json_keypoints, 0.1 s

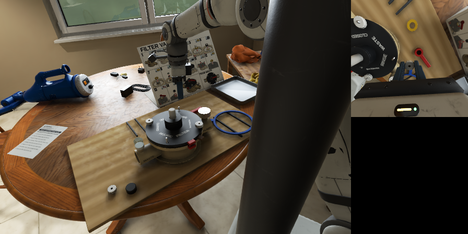R 343 546 157, -1 1 -100, 82 57 0, 26. Base. Camera -214 145 529, 64 51 -57, 56 -82 -10
{"arm": {"points": [343.7, 545.6, 277.1, 323.9, 533.3, 157.2, 361.2, 559.4, 157.0]}, "base": [0.0, 0.0, 0.000]}

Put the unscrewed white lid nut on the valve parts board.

{"arm": {"points": [363.9, 554.5, 267.9, 347.7, 548.1, 148.0, 377.9, 562.8, 147.8]}}
